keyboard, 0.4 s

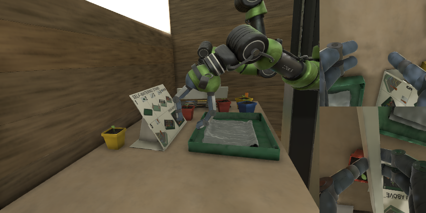R 249 159 1086, -5 100 -7, -1 -7 -100, 8, tips 0 -12 144, 12 13 146, -12 13 146. L 73 153 478, -34 94 4, -89 -34 30, 41, tips 0 29 145, 12 -28 147, -12 -28 147. Base. Camera 356, -2 22 98, 100 9 0

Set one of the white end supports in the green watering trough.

R> d78 f42 s51 k4 e6 x8 middle 0 -1 0
